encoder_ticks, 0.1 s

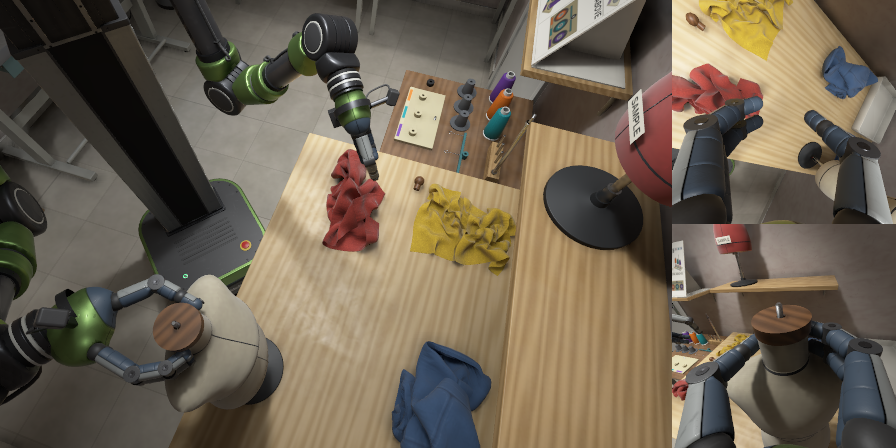R joints 0 34 86 89 -100 35, 701 2 457, 53 84 -13, 84 -54 0, 46, tips 0 -32 145, 12 29 146, -12 32 146. L joints 32 7 131 38 -82 134, 537 401 326, 47 13 -88, 83 -41 38, 45, tips 0 32 145, 12 -31 146, -12 -31 146. Torso joints 694. Camera 862 104 926, -37 25 -89, 52 86 3
2050,2440,3024,3061,914,2441,46,0,-32,145,12,29,146,-12,32,146,2409,2127,3534,2479,1117,3568,45,0,32,145,12,-31,146,-12,-31,146,694

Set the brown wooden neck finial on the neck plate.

2049,2438,3025,3062,915,2444,32,0,-11,140,12,10,140,-12,11,139,2494,2127,3456,2441,1169,3651,46,0,32,145,12,-30,146,-12,-32,146,693
